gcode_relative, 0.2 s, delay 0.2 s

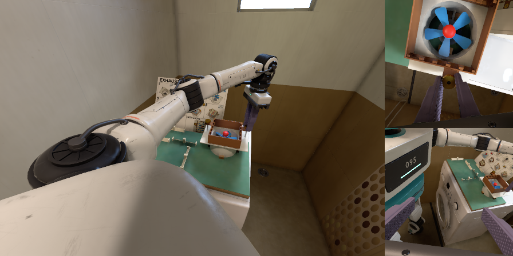R 335 -118 442, -26 77 -58, 92 38 8, 128. L 576 444 159, -1 0 -100, 37 93 0, 23. Base. Head 63 36. Camera 110 78 537, 37 72 -58, 89 -46 0

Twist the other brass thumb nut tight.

T2 G91 G1 X-0.5 Y0.2 Z0.0 A-0.1 B-0.3 C-24.6 S0.2
